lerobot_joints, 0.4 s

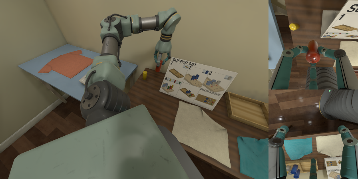R joints 96 49 -72 123 -125 135 116, 392 -223 278, 0 0 -100, 0 100 0, 142, tips 0 -82 147, 71 41 147, -71 41 147. L joints 121 72 -114 95 -120 116 -39, 438 485 247, 0 0 -100, 93 -37 0, 31, tips 0 23 146, 21 -12 146, -21 -12 146. Torso joints 372. Base. Head 65 50. Camera 58 71 603, 27 59 -77, 91 -42 0
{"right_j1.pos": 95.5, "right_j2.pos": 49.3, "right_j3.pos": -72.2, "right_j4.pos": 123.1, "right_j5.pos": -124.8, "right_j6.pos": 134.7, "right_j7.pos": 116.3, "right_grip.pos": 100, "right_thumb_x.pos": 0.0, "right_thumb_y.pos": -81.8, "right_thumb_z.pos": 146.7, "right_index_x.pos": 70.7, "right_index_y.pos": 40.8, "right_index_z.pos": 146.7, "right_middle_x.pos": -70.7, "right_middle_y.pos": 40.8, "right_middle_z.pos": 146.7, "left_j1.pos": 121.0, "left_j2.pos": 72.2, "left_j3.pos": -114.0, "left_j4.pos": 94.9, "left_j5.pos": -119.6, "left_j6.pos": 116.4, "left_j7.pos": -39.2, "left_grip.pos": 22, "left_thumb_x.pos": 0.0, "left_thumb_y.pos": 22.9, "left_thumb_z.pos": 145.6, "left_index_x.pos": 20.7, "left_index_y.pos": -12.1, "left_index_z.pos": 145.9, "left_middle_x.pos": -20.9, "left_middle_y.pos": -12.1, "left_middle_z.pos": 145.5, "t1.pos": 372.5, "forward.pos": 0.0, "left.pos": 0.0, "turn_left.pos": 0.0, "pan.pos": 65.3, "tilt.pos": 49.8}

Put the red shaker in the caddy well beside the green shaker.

{"right_j1.pos": 95.5, "right_j2.pos": 49.3, "right_j3.pos": -72.3, "right_j4.pos": 123.0, "right_j5.pos": -124.8, "right_j6.pos": 134.7, "right_j7.pos": 116.3, "right_grip.pos": 100, "right_thumb_x.pos": 0.0, "right_thumb_y.pos": -81.8, "right_thumb_z.pos": 146.7, "right_index_x.pos": 70.7, "right_index_y.pos": 40.8, "right_index_z.pos": 146.8, "right_middle_x.pos": -70.7, "right_middle_y.pos": 40.8, "right_middle_z.pos": 146.8, "left_j1.pos": 116.0, "left_j2.pos": 75.3, "left_j3.pos": -113.2, "left_j4.pos": 107.5, "left_j5.pos": -118.9, "left_j6.pos": 109.6, "left_j7.pos": -37.7, "left_grip.pos": 12, "left_thumb_x.pos": 0.0, "left_thumb_y.pos": 2.2, "left_thumb_z.pos": 135.2, "left_index_x.pos": -4.7, "left_index_y.pos": 3.0, "left_index_z.pos": 130.3, "left_middle_x.pos": 3.5, "left_middle_y.pos": 1.7, "left_middle_z.pos": 131.1, "t1.pos": 372.5, "forward.pos": 0.1, "left.pos": -0.1, "turn_left.pos": 0.0, "pan.pos": 65.2, "tilt.pos": 49.8}
